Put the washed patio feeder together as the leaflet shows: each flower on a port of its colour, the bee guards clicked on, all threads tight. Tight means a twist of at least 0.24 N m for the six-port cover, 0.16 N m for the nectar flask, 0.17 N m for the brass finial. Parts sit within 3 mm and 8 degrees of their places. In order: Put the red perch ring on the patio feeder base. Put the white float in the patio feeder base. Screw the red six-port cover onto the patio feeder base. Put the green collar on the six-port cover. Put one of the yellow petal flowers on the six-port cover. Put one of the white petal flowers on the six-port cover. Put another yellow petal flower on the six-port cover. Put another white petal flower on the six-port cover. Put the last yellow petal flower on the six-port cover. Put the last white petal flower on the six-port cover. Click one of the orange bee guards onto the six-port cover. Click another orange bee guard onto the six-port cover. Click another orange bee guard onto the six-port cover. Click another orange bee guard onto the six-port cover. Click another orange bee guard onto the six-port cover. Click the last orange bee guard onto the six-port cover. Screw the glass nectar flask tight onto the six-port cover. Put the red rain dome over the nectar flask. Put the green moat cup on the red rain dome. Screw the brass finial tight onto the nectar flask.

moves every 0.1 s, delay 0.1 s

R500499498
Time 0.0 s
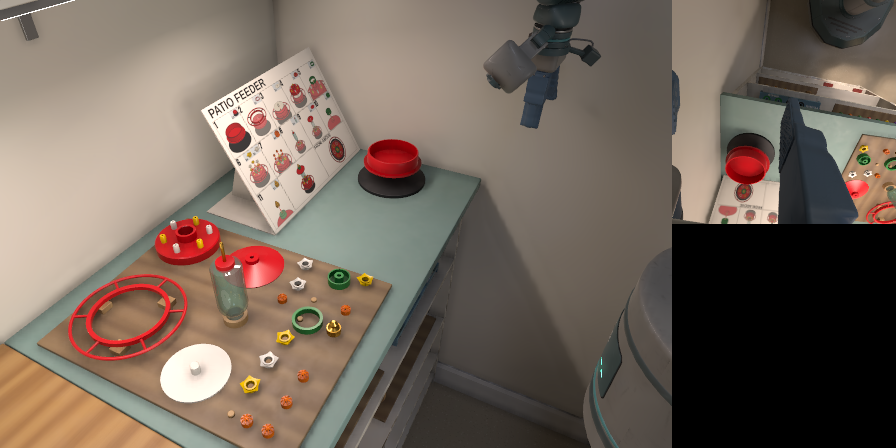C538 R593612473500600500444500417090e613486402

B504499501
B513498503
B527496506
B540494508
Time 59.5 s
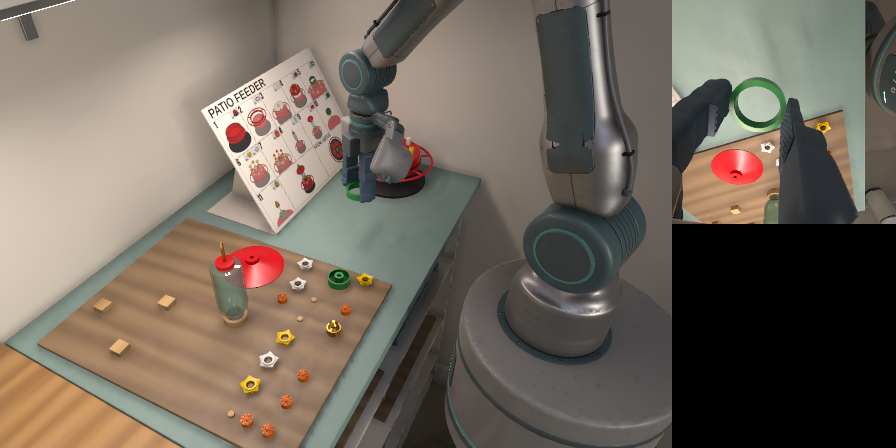C538 R514644461500600494548495412052e562516411

R526498561501498499500
R527499561501498499500
R526499561502498499500
R526499561502498500500
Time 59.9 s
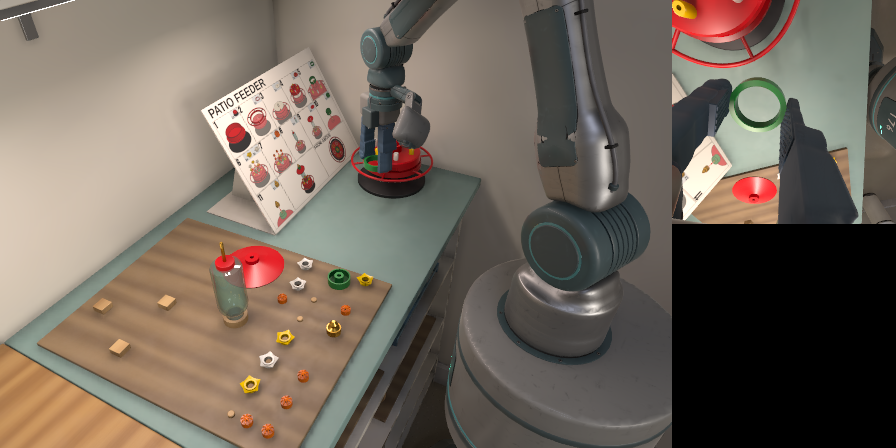C538 R525643487501600494550494414052e562520424

R525499557
R523500552501499499500
R517501541501499499500
R511504527
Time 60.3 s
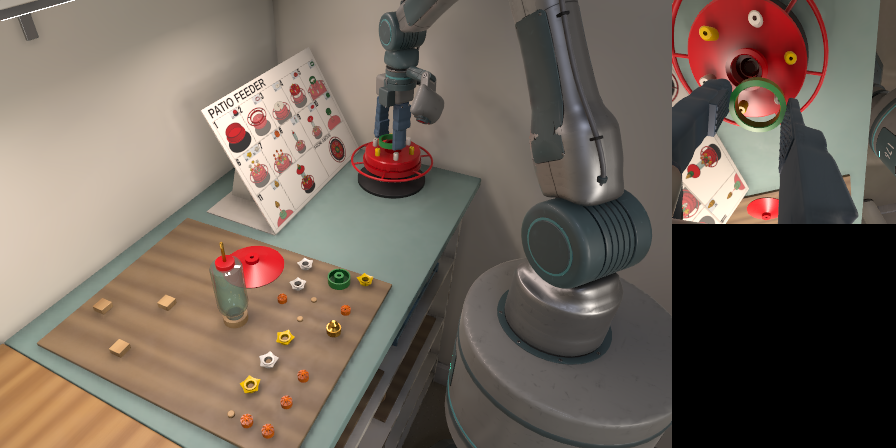C538 R534643508501600495552495415052e564527437

R506504514501499500500
hold
R501499500
hold
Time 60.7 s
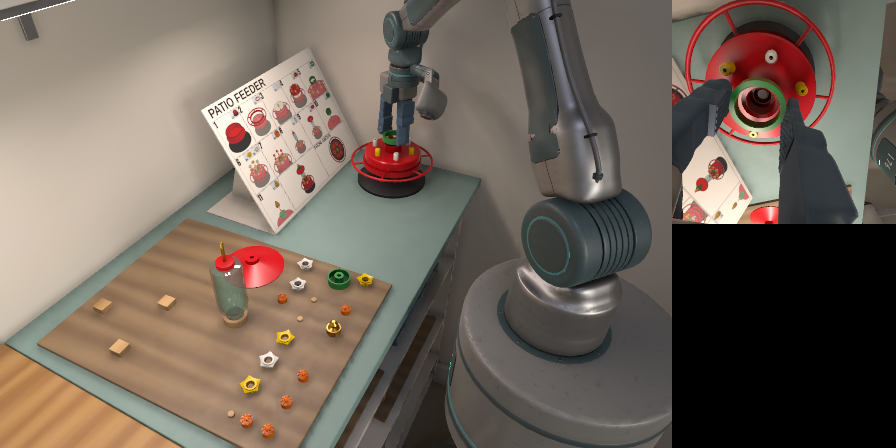C538 R537645516502600495553495415052e564530443

hold
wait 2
R499499497
hold
hold
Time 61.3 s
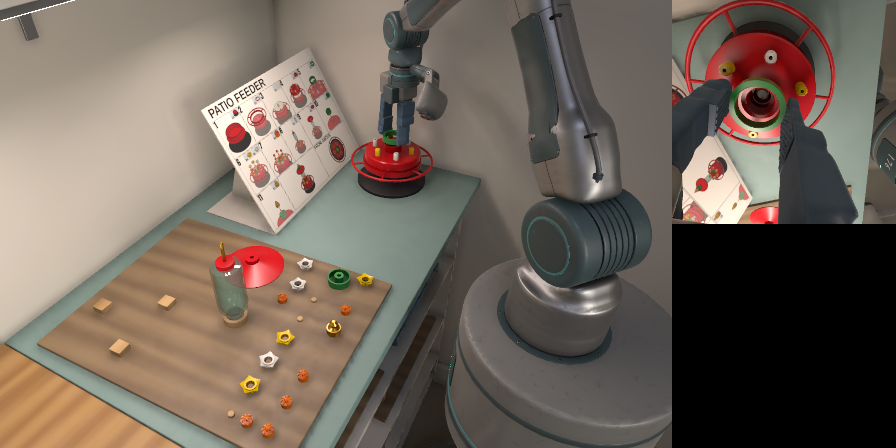C538 R537645516502600495553495415052e564530443

hold
R501502499500500499500
R501506499
R500507499501500499500
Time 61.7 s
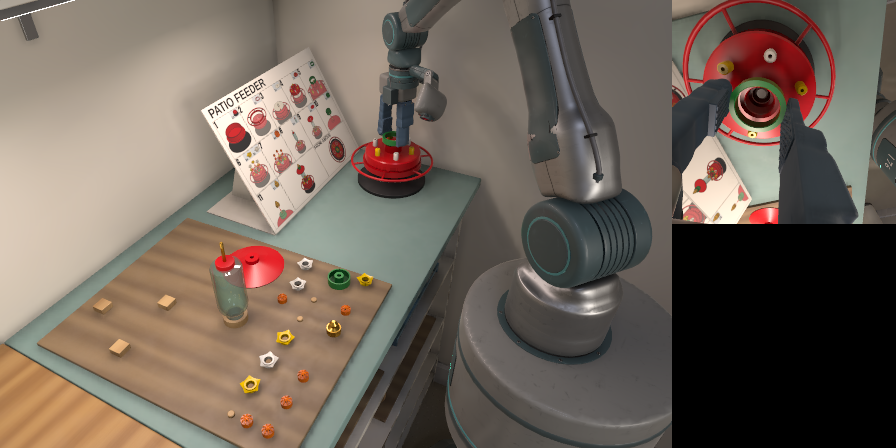C538 R537646516502600495553495415052e564530443

R500507499
R500508498
R501510498
hold
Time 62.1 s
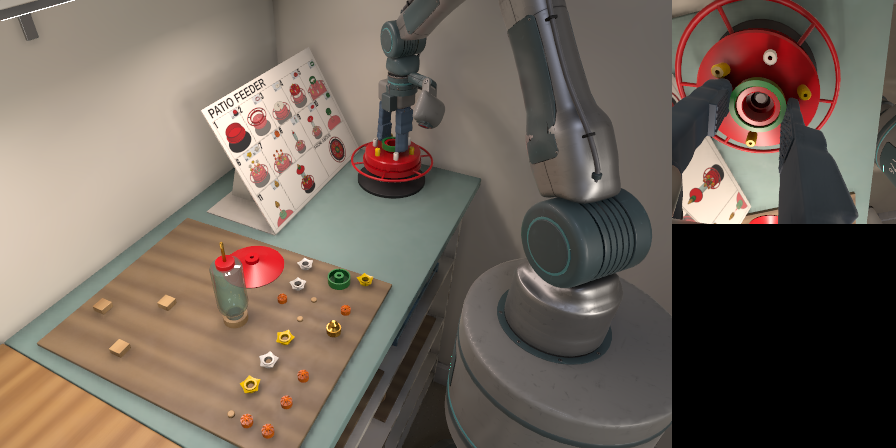C538 R537650516503600496553495415052e563532444

R500501499
hold
hold
R501498498500500500510
R501498498500500500505
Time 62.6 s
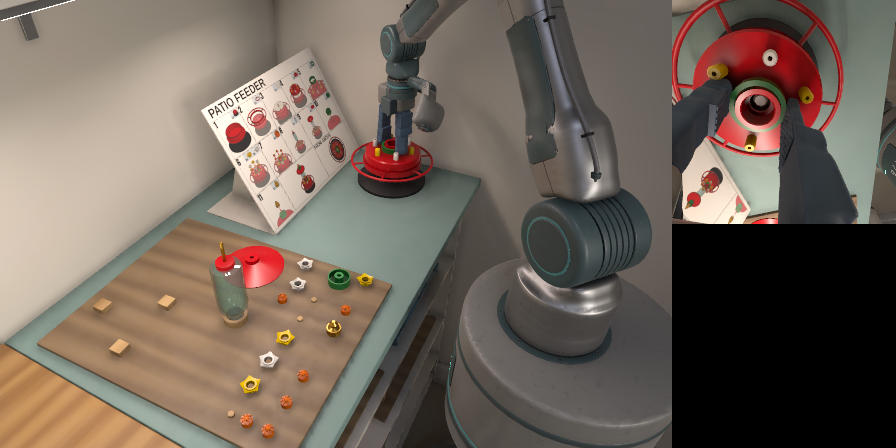C538 R537651516503600496553495415052e563532445

hold
R500499499
R500497500
R500490499
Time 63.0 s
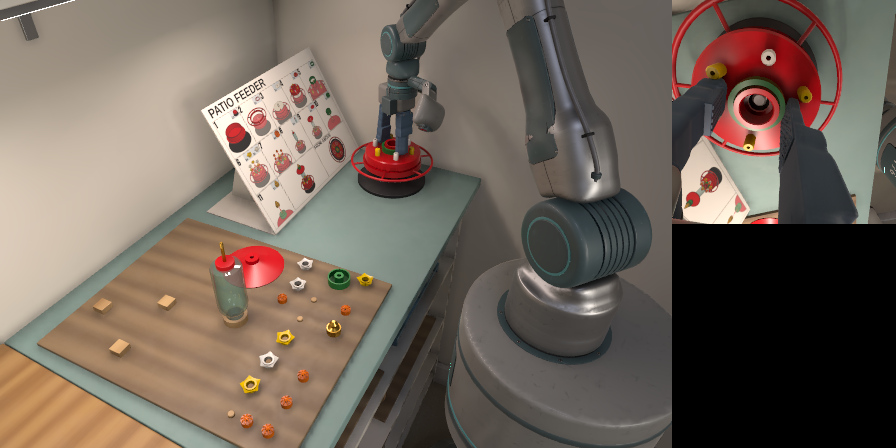C538 R537651516503600496553495415057e563532445

R499481497
R494477483
R488482465500500500500
R481490449
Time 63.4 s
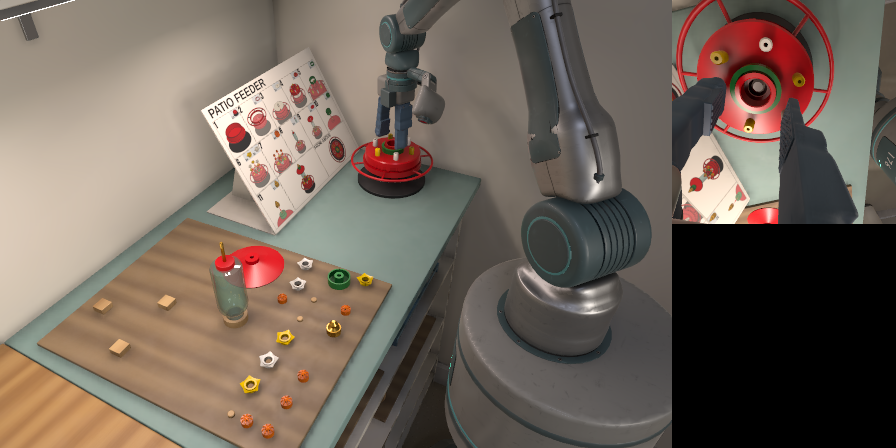C538 R535645511503600496553495415058e564529441

R477495439499500499500
R476498434
R476498434498500500500
R475499434
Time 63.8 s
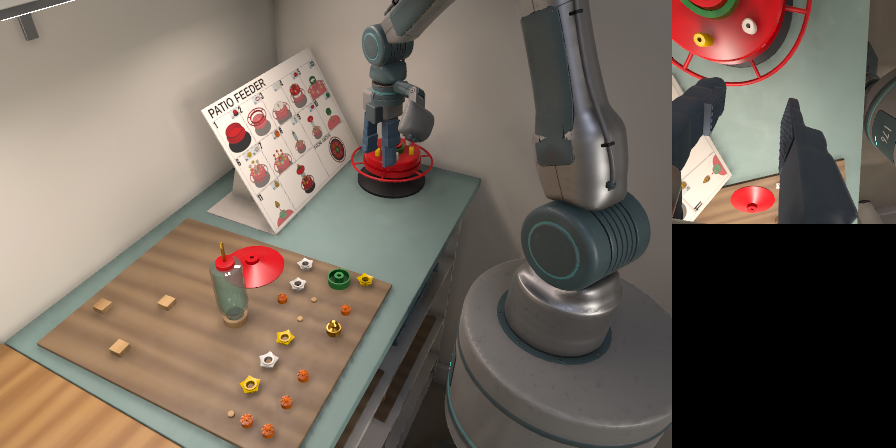C538 R526643486504600495553494415058e562522426

R473501434498500500500
R472503435
R471504436498500500500
R470506436497500500500
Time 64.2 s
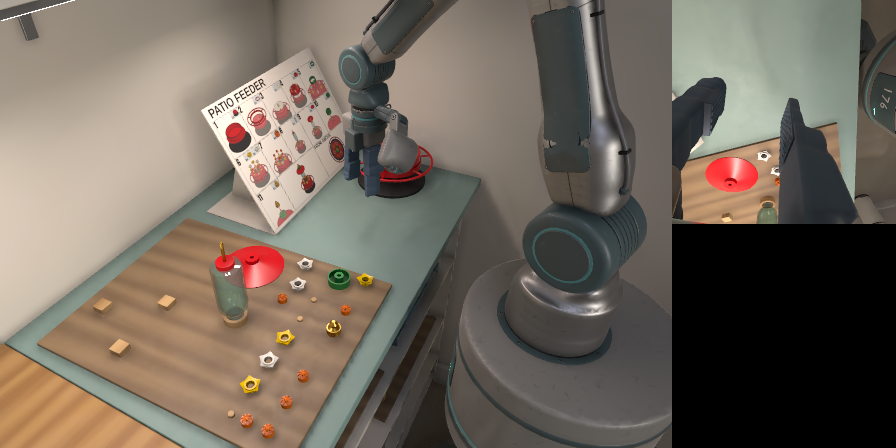C538 R514644460505600494553493415058e561517413

R469508437
R469510438498501500500
R468511439498501500500
R467512439
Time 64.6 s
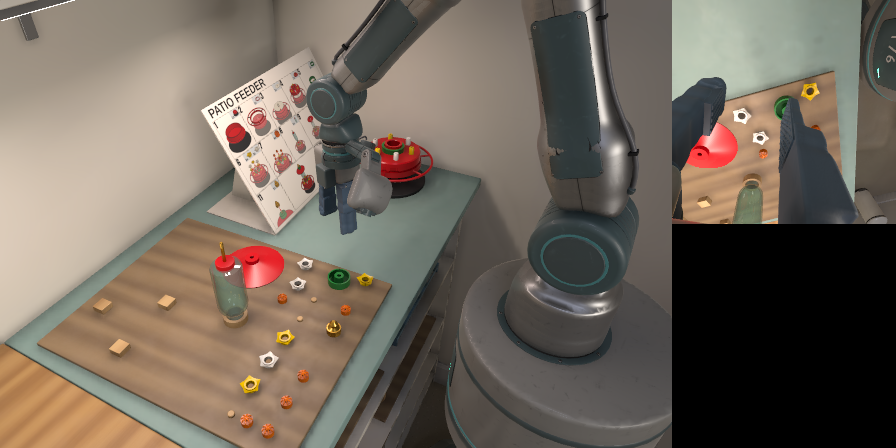C538 R502648434506600492552490415058e556516405

R466512439498500500500
R467512439497500500500
R467512439
R467512440
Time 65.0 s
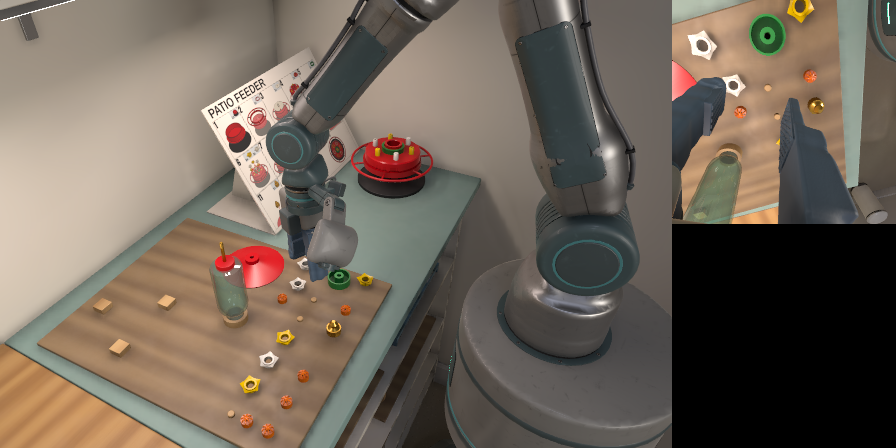C538 R488653408507599491552488415058e547519398

R466512440498500501500
R466512440
R467512440497501500500
R470511444
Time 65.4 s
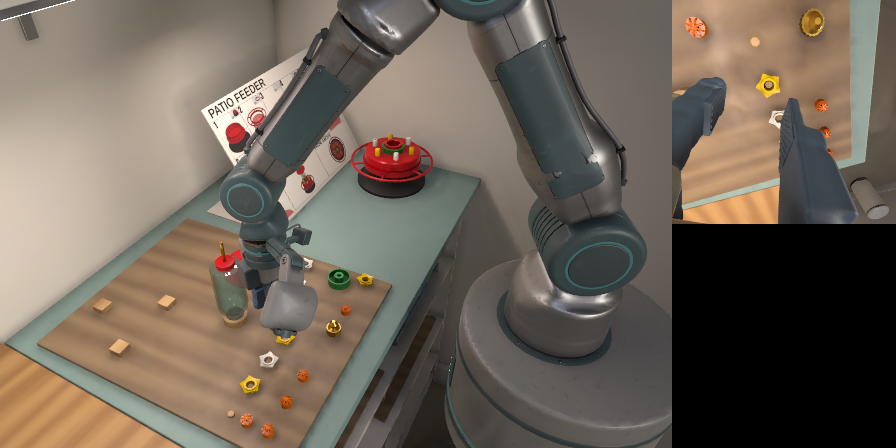C538 R474659383507599490552488415058e535524389

R473510451
R481509465
R488508479
R495505491
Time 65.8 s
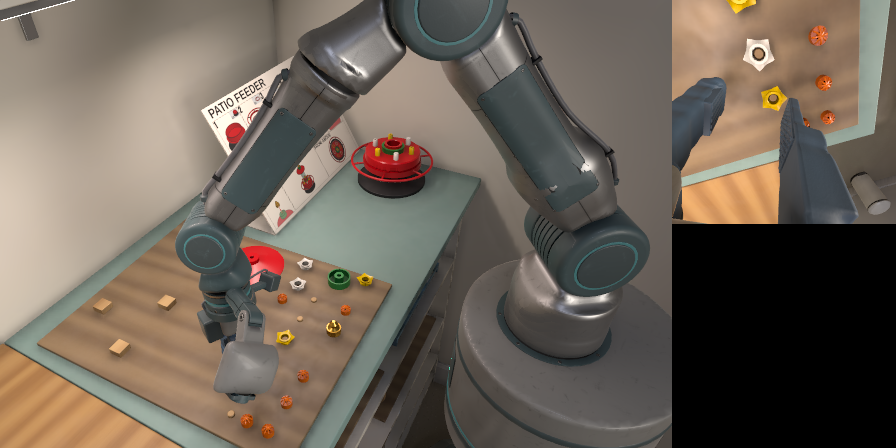C538 R464663365508599489551486415058e526530380

hold
R501499499499500500500
R501499500
hold
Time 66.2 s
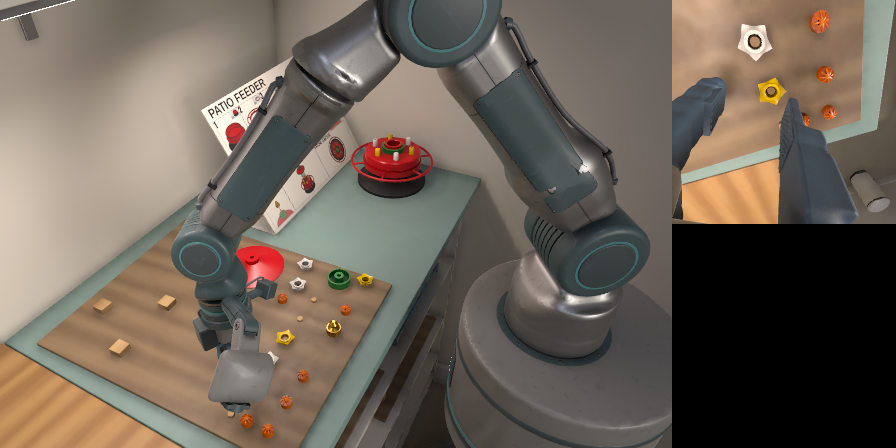C538 R463664363508599487551485415058e524531379

hold
hold
R501498501
R502498502
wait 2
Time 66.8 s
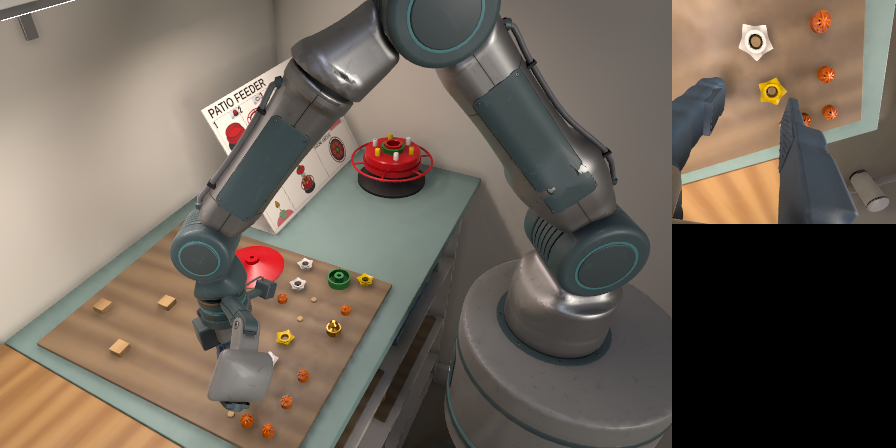C538 R463664363508599487551485415058e524531379

hold
R502506500500501500478
R504513499
R504516499500501500500
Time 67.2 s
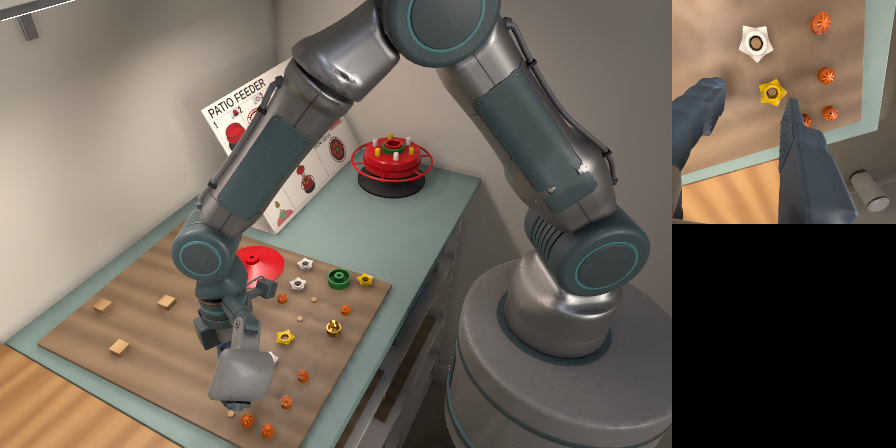C538 R463665364508599487551485415058e523532379

R502512500
R502507501
R501501501
hold
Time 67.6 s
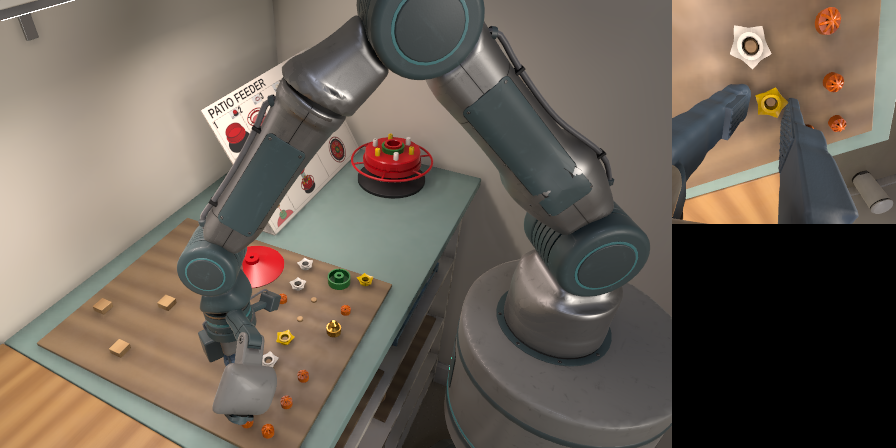C538 R464671363508599487550485415035e520534378

hold
R501499500500500500492
hold
hold
hold
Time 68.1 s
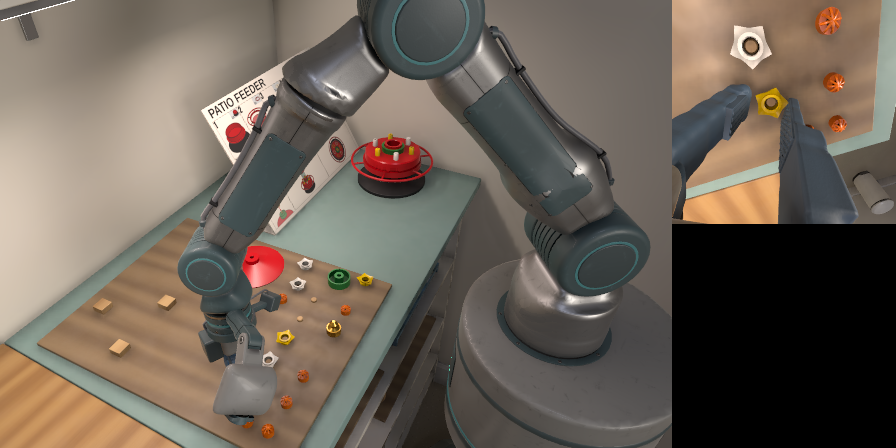C538 R464671363508599488550485415029e520534378

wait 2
R502494502
R504486505
R510480517
R518480535
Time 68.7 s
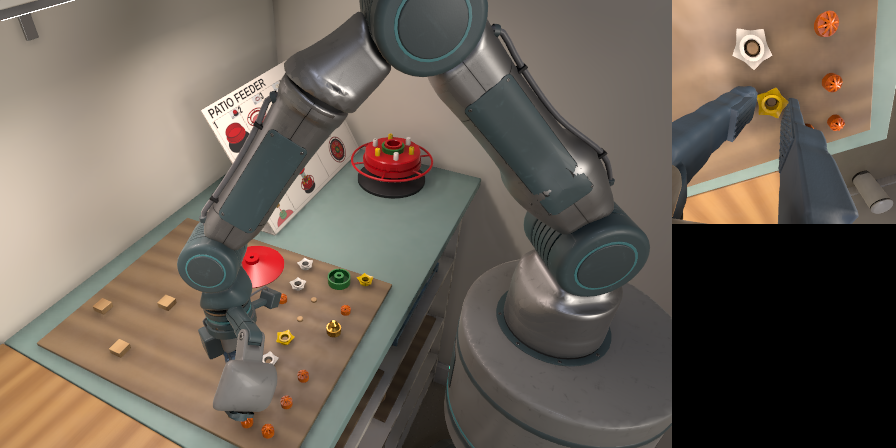C538 R464669364508599487550485415029e522533379

R524481551499499500500
R528482558
R529482560
R529484561
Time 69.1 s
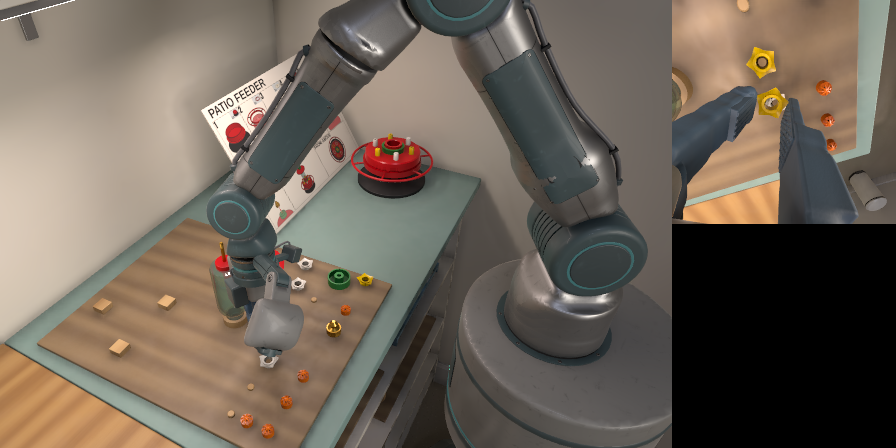C538 R473661383507599486551484415029e531526389

R529486563
R528487563501499499500
R527488564
R527490564
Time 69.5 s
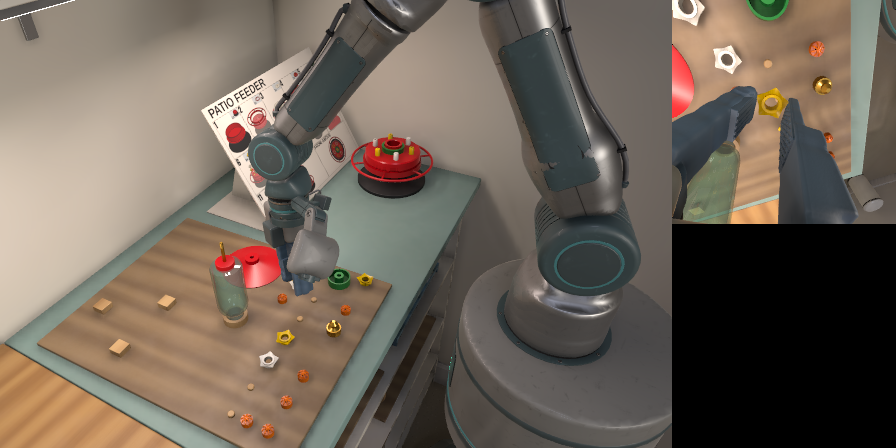C538 R484655409507599486551484416029e541521399

R527492565
R527492565
R526492565
R526492564
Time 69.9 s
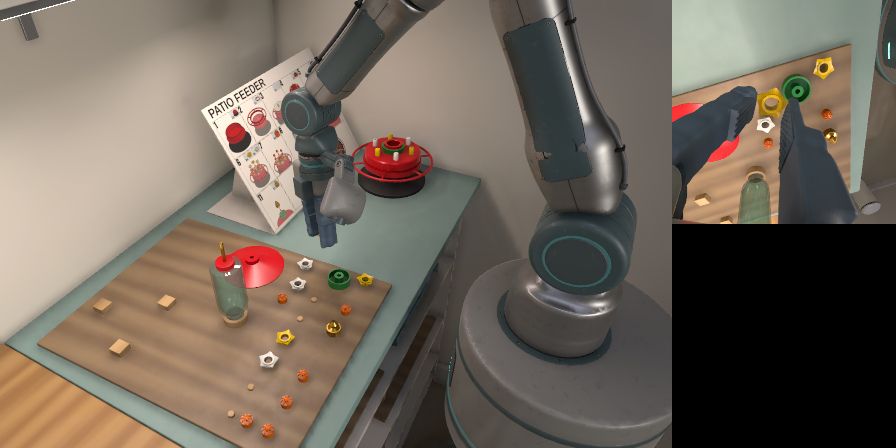C538 R495652436507599486552484416029e548520409

R525492564
R525492565501499500500
R526492565
R526492565
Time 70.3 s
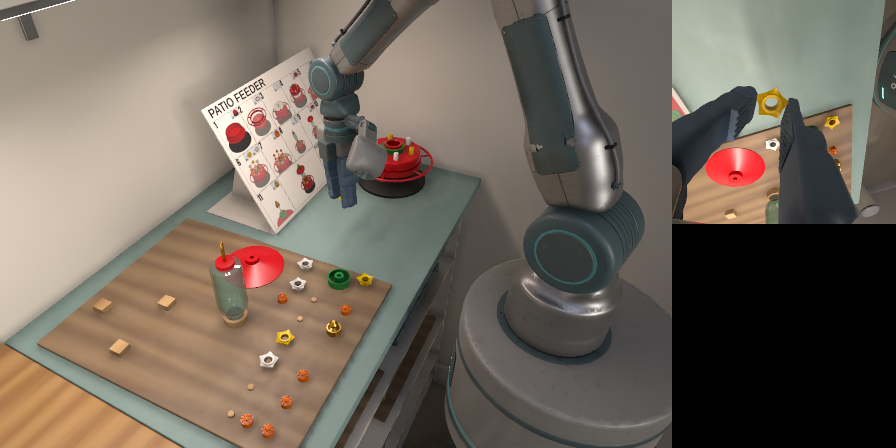C538 R505648463507599486552484416029e551522420

R526492565
R525492565
R524492562
R522493556
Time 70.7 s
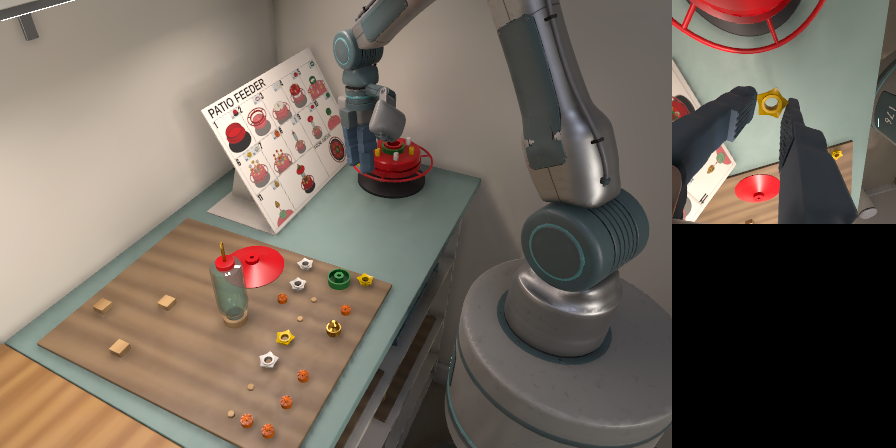C538 R516645490507599486552484416029e554527433

R518496545
R512500530
R506501516
hold
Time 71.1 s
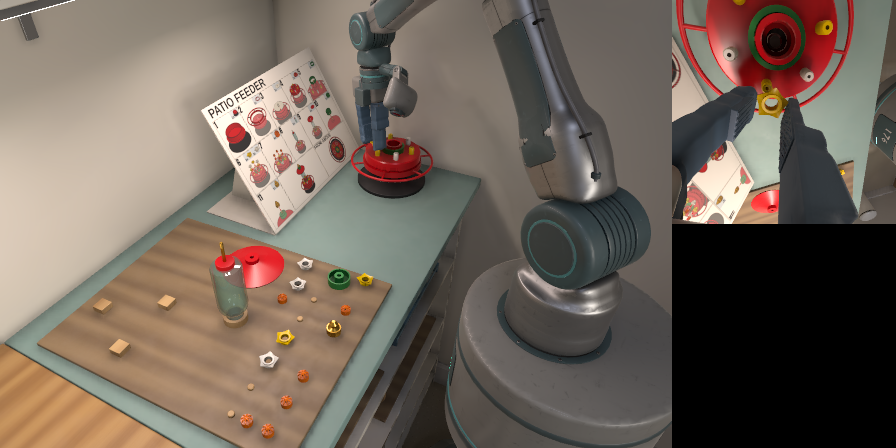C538 R524644510507599486552484416029e556534444

R500499500
hold
hold
R501499499
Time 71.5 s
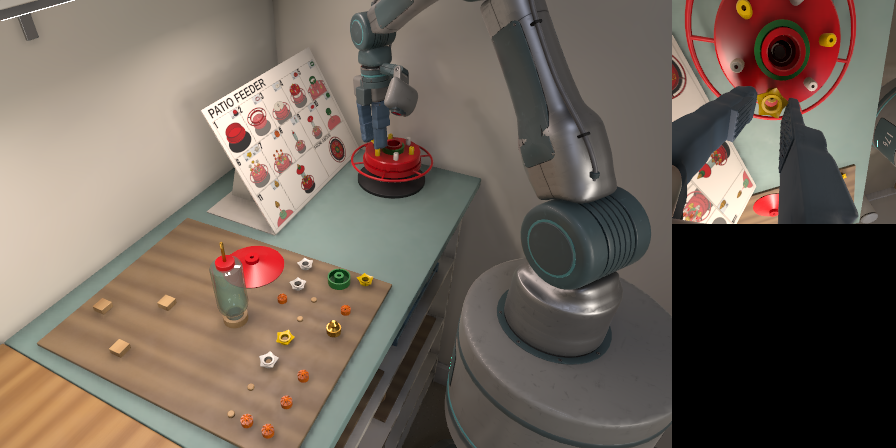C538 R524645511508599487552485416029e556534445

hold
R500499498
R500499497
hold
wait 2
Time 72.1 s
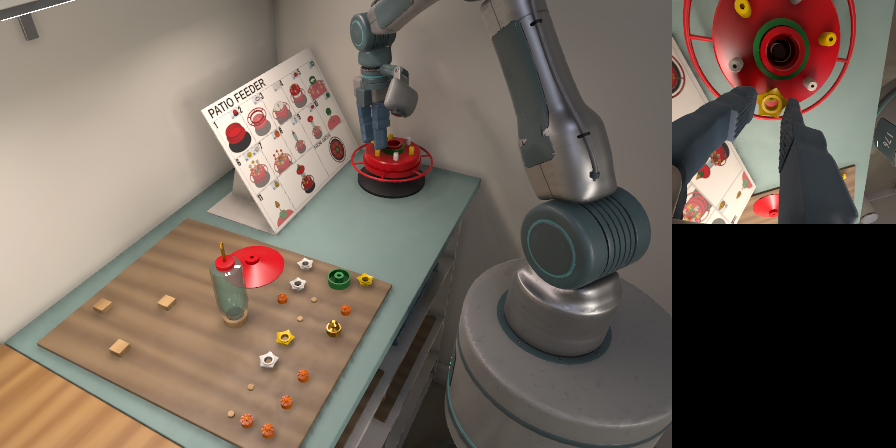C538 R524645511508599487552485416029e556534445

R500502498500499499500
R499505498501499498500
R499506498
R500504498
R501504499
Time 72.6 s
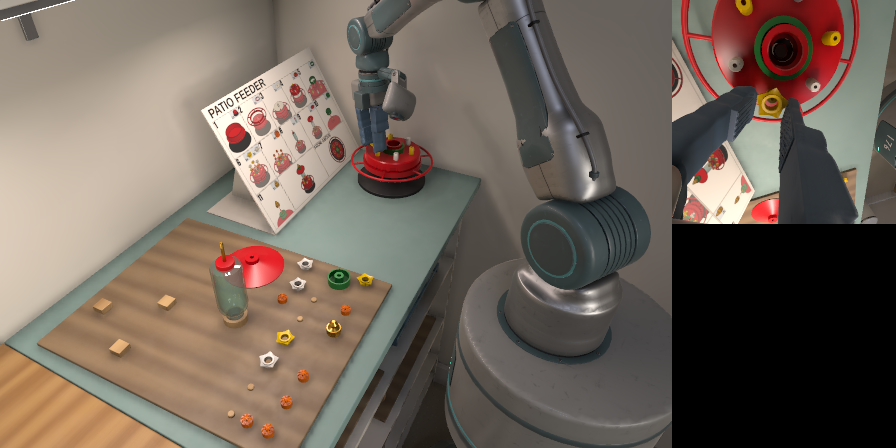C538 R524647511510599488553485417029e555535445

R501505499
R501507499
R500507499
R500504498
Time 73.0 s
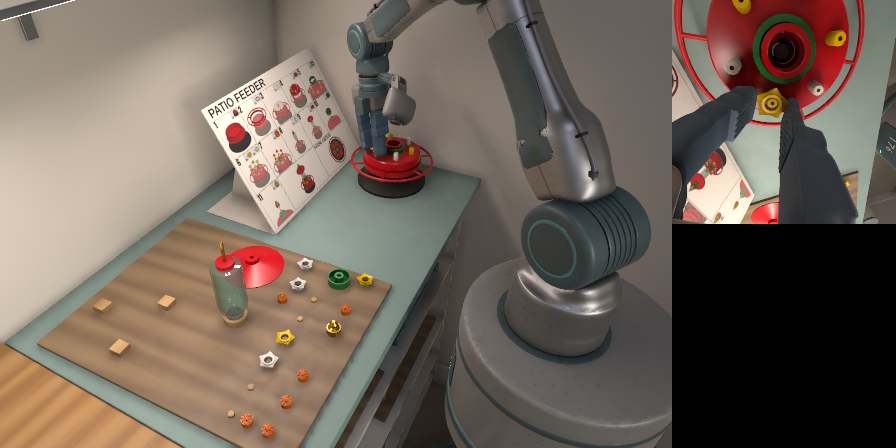C538 R524650511510599488553485416029e555536446

R500501498
hold
hold
R500498499500500500506
hold
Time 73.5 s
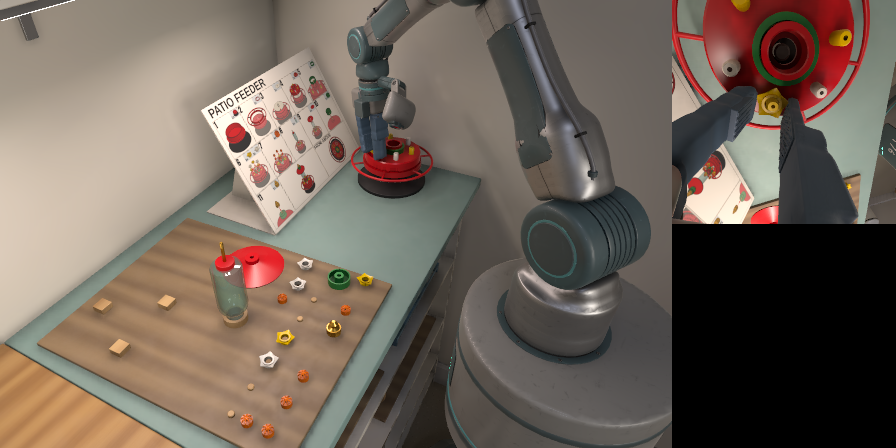C538 R524651511509599488553485416029e554536446

hold
hold
R500495499
R500488499
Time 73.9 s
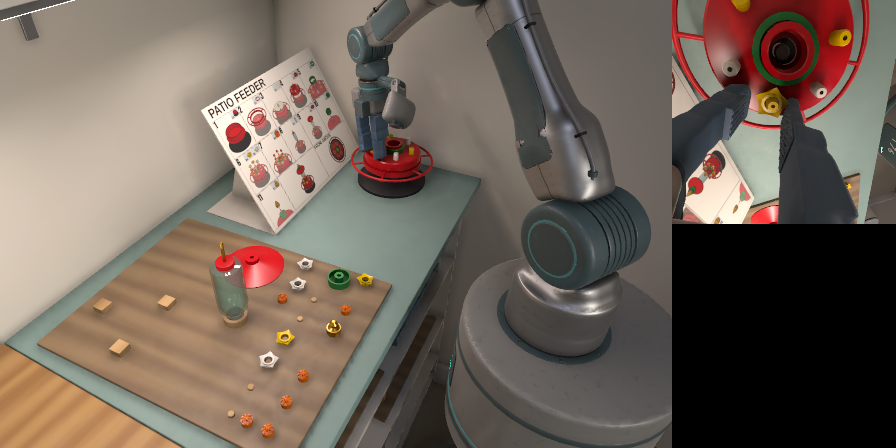C538 R524651511510599488553484416035e554536447

R498482492
R495482480500499500500
R491487463500497500500
R486495448500496500500
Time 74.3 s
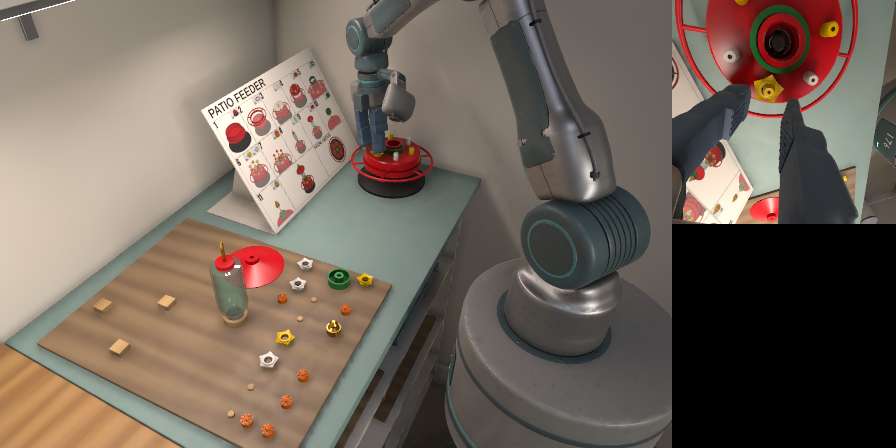C538 R523646507510599488553484417035e555533443

R483500438500496500500
R483502435500496500500
R483502435499495501500
R481503435499496501500
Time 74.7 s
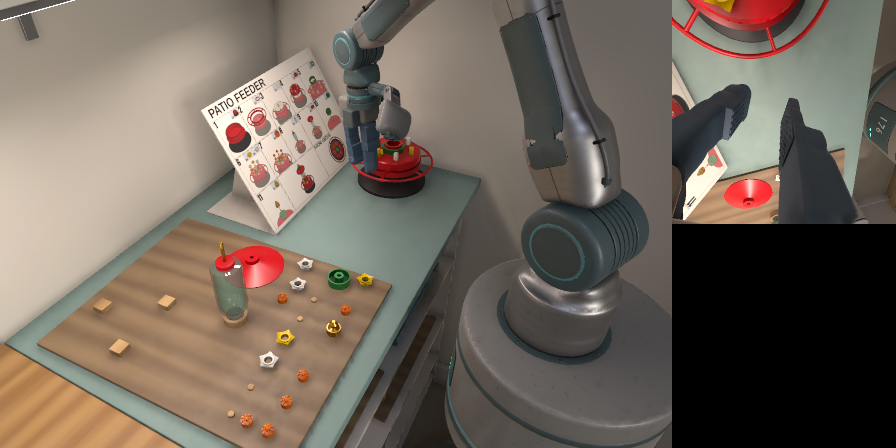C538 R516645484511599489558485420035e555525428

R479505436499496501500
R478506436499496500500
R477507437499497500500
R475509438499497501500
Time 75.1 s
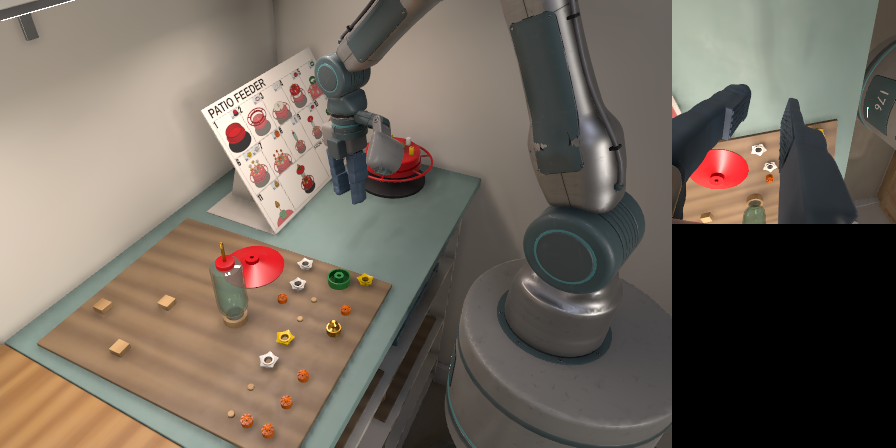C538 R508647457511599490563485424035e553520416

R474510439
R473510439499498501500
R472511440499498501500
R472512440499497501500
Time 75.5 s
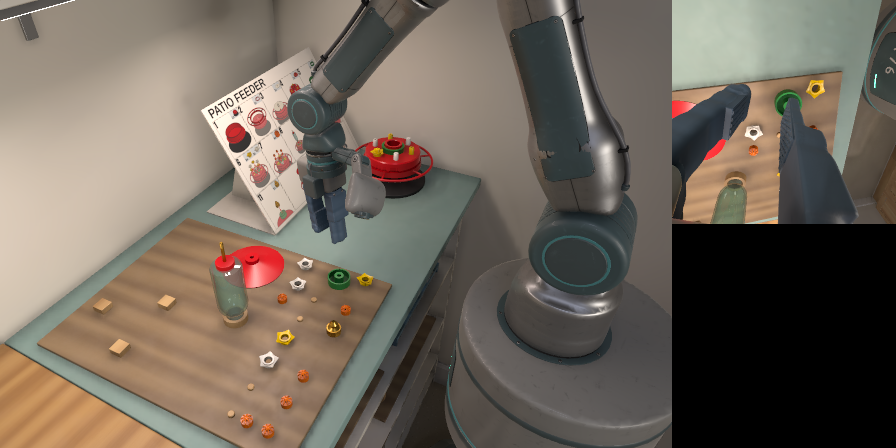C538 R497652432511599490566486426035e548519406

R472512440498497501500
R472511440498498501500
R472511441499498501500
R472511440499498501500
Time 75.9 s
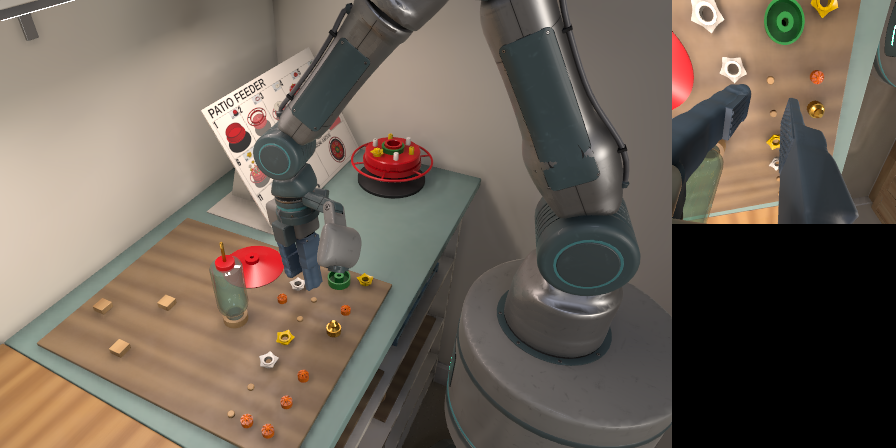C538 R485657407511599490568485429035e540522397

R473511443499498501500
R475510449499498501500
R481509460498498501500
R488508473
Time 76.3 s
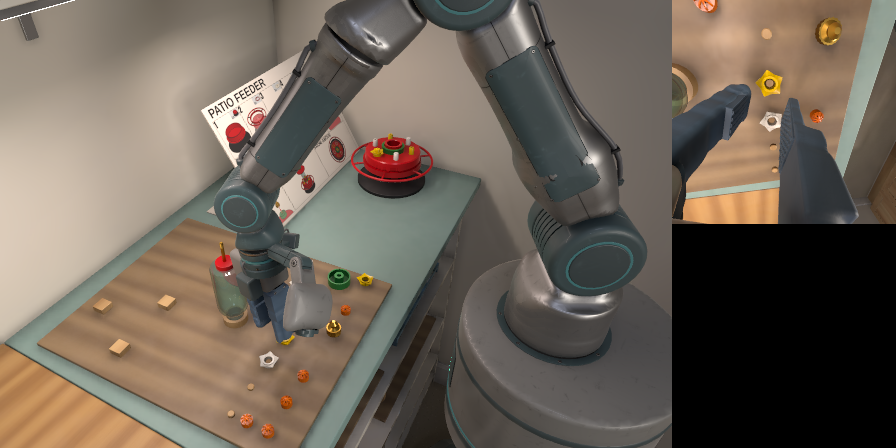C538 R475662383511599491571486431035e531526387

R494506486
hold
R500500499
hold
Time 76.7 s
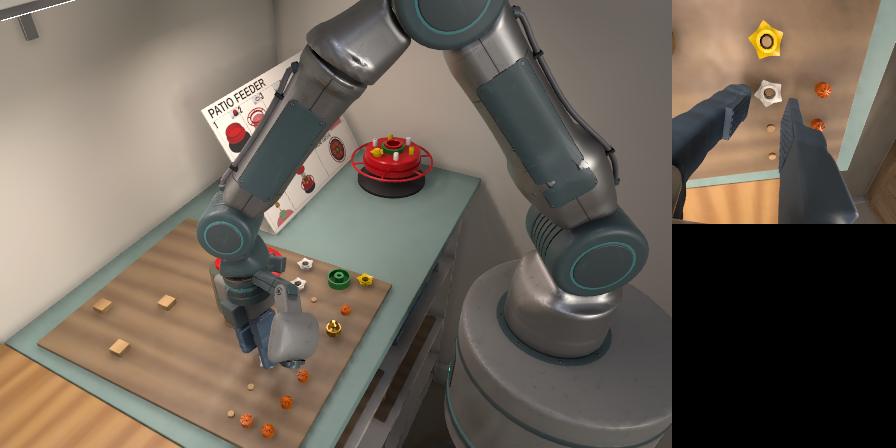C538 R471665375511599490571485432035e527529384

hold
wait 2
R502499502
hold
hold
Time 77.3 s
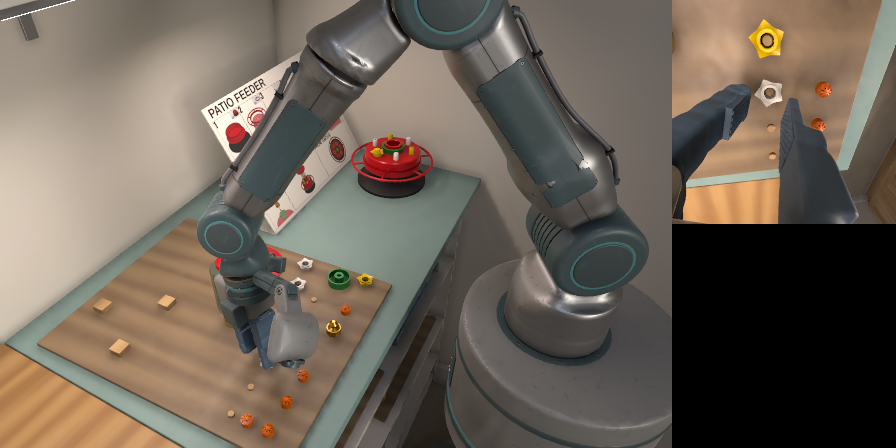C538 R471665375511599489571485432035e527529384

hold
R501506500
R501513500501499500500
R501515500
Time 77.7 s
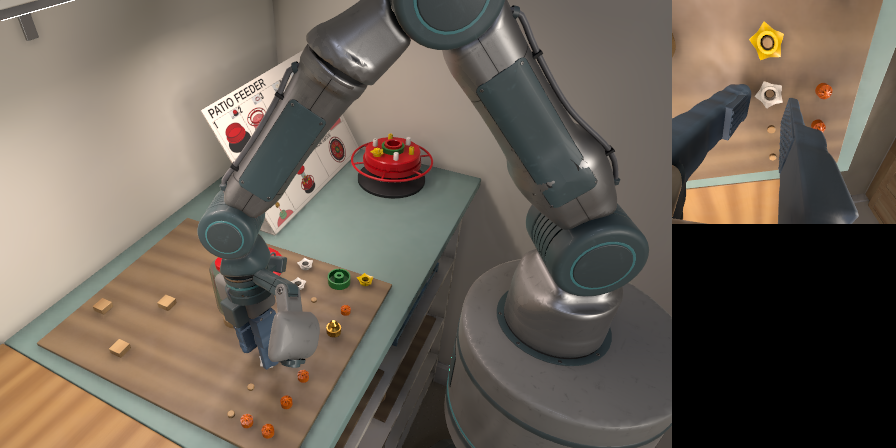C538 R471666375510599489571485432035e526529384

R501511500
hold
R501501501
hold
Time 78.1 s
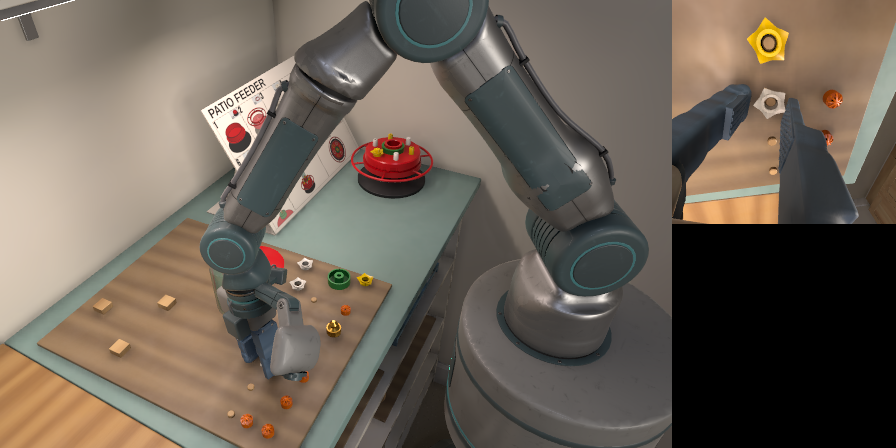C538 R471671375511599490572485432035e523532384

hold
R501499500500500500493
hold
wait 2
R501497501499501500497
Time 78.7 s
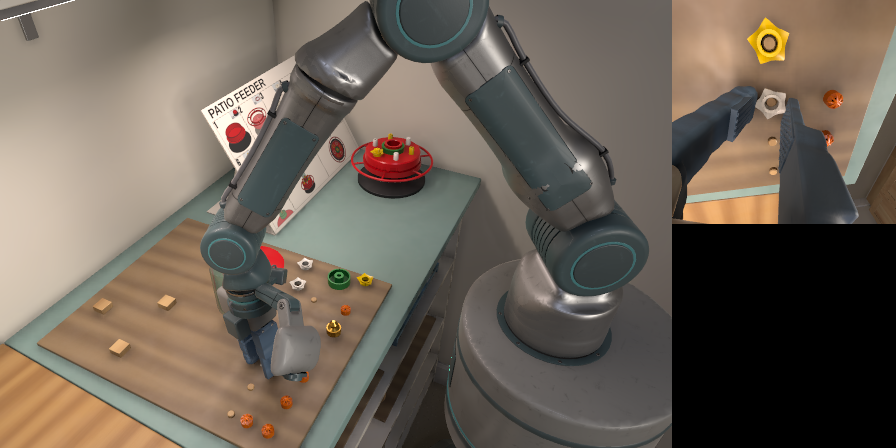C538 R471671375511599490572486432029e523532384

R502490503
R504482509500503500500
R511477525500508500500
R517475541500513500500
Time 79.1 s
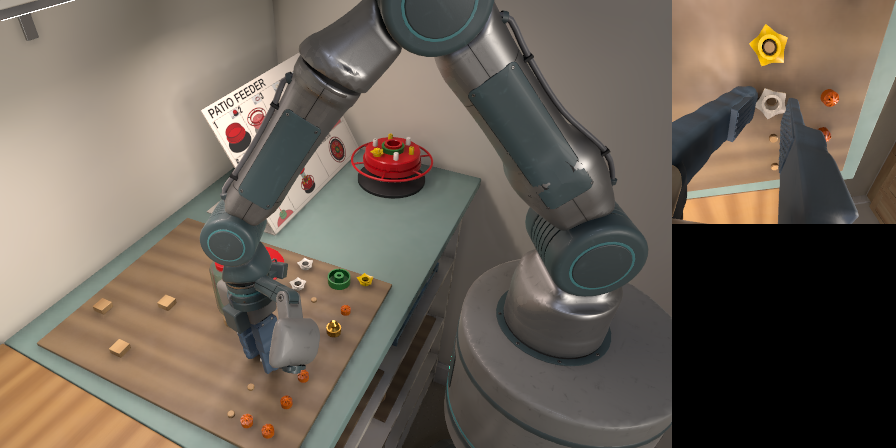C538 R471669376511599489571485431029e525530385

R522474553500516500500
R523474557500517500500
R524476560501517500500
R523479561501515499500
